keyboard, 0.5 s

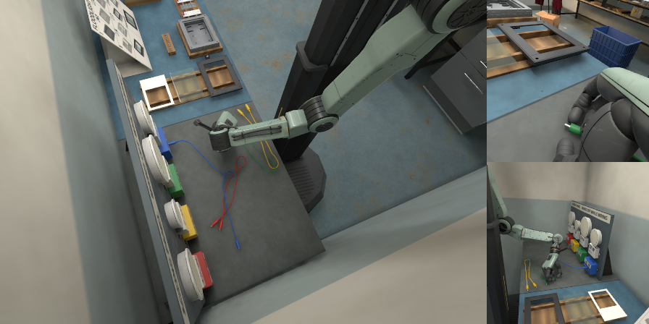R -55 946 551, -36 90 24, 56 0 83, 12, tips 22 34 129, 23 79 130, 8 52 89, -13 49 79. Base. Camera 946, 6 92 38, 100 -7 0

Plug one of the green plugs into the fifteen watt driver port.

> d16 s5
